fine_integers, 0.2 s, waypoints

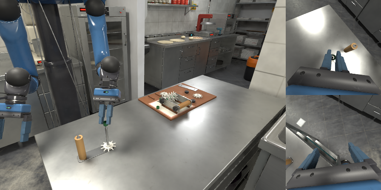R 397 -362 97, 35 -40 -85, -75 -66 0, 94. L 598 -86 139, 40 -46 -79, -75 -66 0, 17. Base. Camera 1068 -338 509, -65 62 -45, 69 72 1
39714,-36160,9691,25657,-11657,7353,9400,59845,-8600,13898,25038,-11352,8520,1679,0,0,0

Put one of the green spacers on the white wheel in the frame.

39687,-36137,9731,25659,-11657,7347,9400,59790,-8537,12866,25036,-11349,8522,1013,4,-14,0
